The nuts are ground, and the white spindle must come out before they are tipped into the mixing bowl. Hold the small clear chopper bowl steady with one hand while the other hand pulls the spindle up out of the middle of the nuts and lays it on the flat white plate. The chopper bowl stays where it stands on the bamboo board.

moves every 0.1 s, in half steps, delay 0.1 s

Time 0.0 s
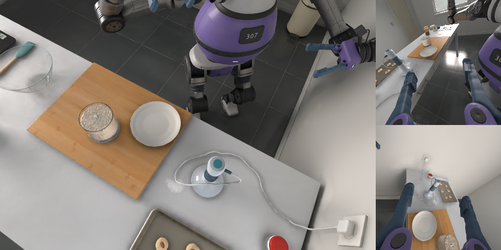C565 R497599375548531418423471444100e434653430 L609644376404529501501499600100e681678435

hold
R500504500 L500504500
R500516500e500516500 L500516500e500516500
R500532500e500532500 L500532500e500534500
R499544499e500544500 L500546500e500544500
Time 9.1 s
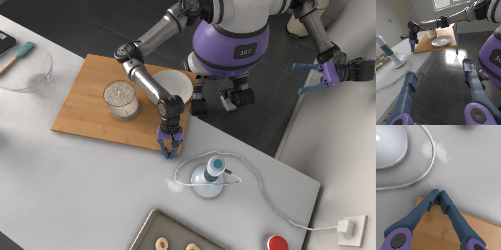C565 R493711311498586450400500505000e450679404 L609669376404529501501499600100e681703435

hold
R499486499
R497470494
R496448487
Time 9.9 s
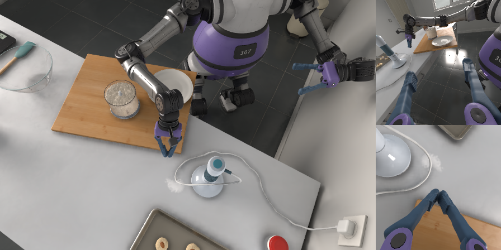C565 R491697308497586450400500506000e452676400 L609669376404529501501499600100e681703435

R414450492493520501500
R404456496491522502500
R401462499494524503500
R399470506496524501500
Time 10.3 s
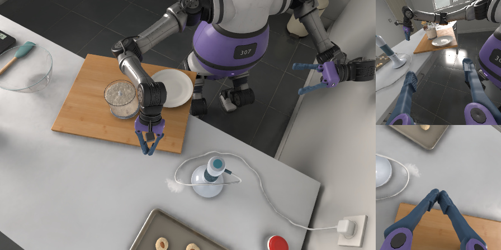C565 R473686307489584447402500520000e449672403 L609669376404529501501499600100e681703435

R399480514496524501500
R397490521497526503500
R399498523499526501500
R398502526500524500500
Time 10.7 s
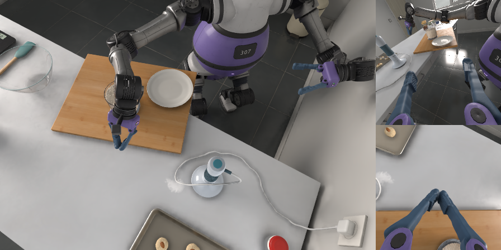C565 R450681309478582447408500538000e444669409 L609669376404529501501499600100e681703435

R398504528500524500500
R398504528499524501500
R400502530499524501500
R400502530500524500500
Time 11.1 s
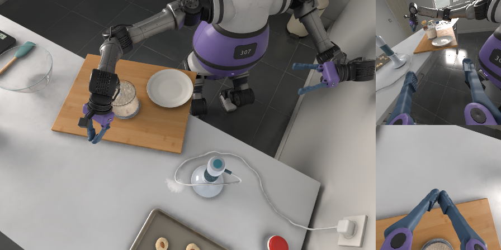C565 R428682315469582452416500555000e440668415 L609669376404529501501499600100e681703435

R400504530500524500500
R401508531501524501500
R404512534503524500500
R414514536501522499500
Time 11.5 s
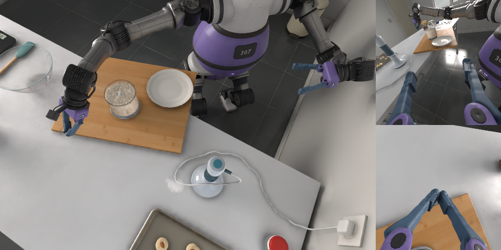C565 R405683322461582459428500569000e438666419 L609669376404529501501499600100e681703435

R422518536500520500500
R429522538501518499500
R436524540503516497500
R442526540501516499500
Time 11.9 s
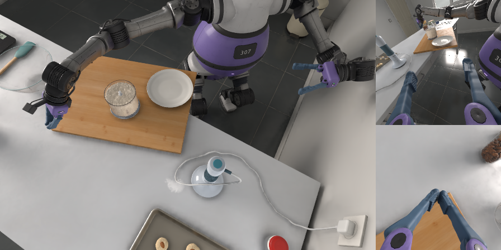C565 R387687330456583467440500580000e437666421 L609669376404529501501499600100e681703435

R443530542501514499500
R443530542503514497500
R449528539502512496500
R463522528503510497500
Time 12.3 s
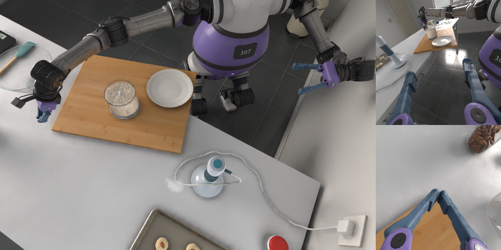C565 R372694340455585474450500587000e435666424 L609669376404529501501499600100e681703435

R475514520501508499500
R490506509
hold
R500500500
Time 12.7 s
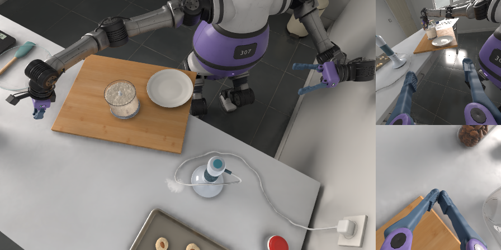C565 R368697344455586476454500589000e435666424 L609669376404529501501499600100e681703435

hold
R500502500
R500514500
R500530500
